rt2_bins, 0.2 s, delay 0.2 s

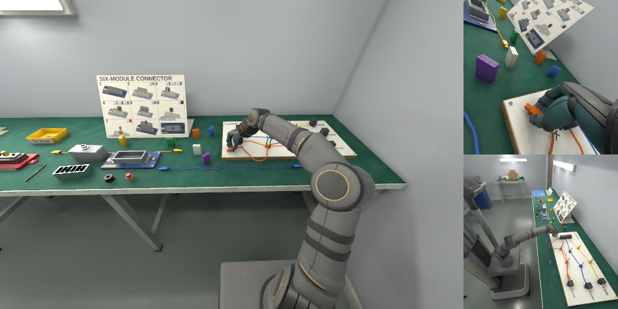R 562 138 34, -10 14 -99, 86 51 -1, 11, tips 13 28 104, 17 51 105, 3 51 105. Base. Camera 24 156 474, 75 -2 -66, -3 -100 0

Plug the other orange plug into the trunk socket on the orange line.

0 129 125 135 146 129 98 255 128 128 128 128 128 128 128 128 128 128 128 128
